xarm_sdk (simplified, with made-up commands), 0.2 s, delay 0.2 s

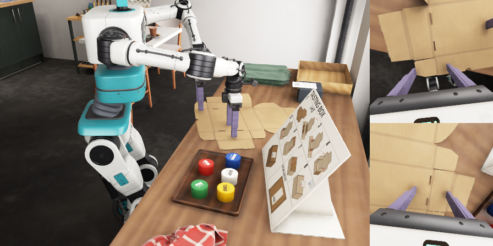R 492 -137 18, 0 -6 -100, -2 -100 6, 99. L 385 115 22, 4 -6 -100, -2 -100 6, 101. Base. Camera 223 -1336 685, 5 88 -47, 100 -7 -1
right.set_servo_cartesian([492.4, -136.6, 17.7, 176.7, 0.0, -1.0])
right.set_gripper_position(657)
left.set_servo_cartesian([385.2, 115.3, 22.2, 176.8, -2.2, -1.2])
left.set_gripper_position(672)
base.move(0.0, 0.0, 0.0)

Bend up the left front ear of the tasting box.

right.set_servo_cartesian([491.7, -136.9, 5.8, 175.3, 0.0, -1.5])
right.set_gripper_position(664)
left.set_servo_cartesian([385.4, 95.3, 59.0, 173.9, -2.3, -1.7])
left.set_gripper_position(664)
base.move(0.0, -0.2, 0.0)
